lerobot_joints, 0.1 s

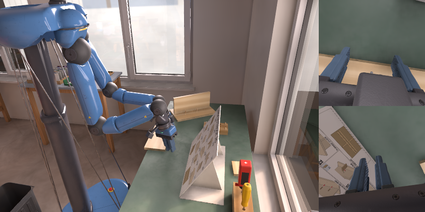R joints 25 -2 118 0 -104 -60, 418 -374 952, 19 -9 -98, -56 81 -18, 17. L joints -36 18 70 -2 -70 5, 518 -91 837, 28 -15 -95, -52 -86 -1, 83. Torso joints 765. Base. Camera 147 -1243 1648, 23 86 -46, 96 -28 -6
{"right_j1.pos": 25.2, "right_j2.pos": -1.8, "right_j3.pos": 117.8, "right_j4.pos": 0.0, "right_j5.pos": -104.0, "right_j6.pos": -60.1, "right_grip.pos": 18, "left_j1.pos": -35.9, "left_j2.pos": 18.2, "left_j3.pos": 70.2, "left_j4.pos": -2.3, "left_j5.pos": -70.1, "left_j6.pos": 5.1, "left_grip.pos": 89, "t1.pos": 764.8, "forward.pos": 0.0, "left.pos": 0.0, "turn_left.pos": 0.0}

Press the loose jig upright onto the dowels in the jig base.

{"right_j1.pos": 25.2, "right_j2.pos": -1.9, "right_j3.pos": 117.9, "right_j4.pos": 0.0, "right_j5.pos": -104.0, "right_j6.pos": -60.1, "right_grip.pos": 18, "left_j1.pos": -37.2, "left_j2.pos": 14.8, "left_j3.pos": 76.7, "left_j4.pos": -5.7, "left_j5.pos": -70.9, "left_j6.pos": 2.8, "left_grip.pos": 46, "t1.pos": 764.8, "forward.pos": -0.1, "left.pos": -0.1, "turn_left.pos": 0.0}
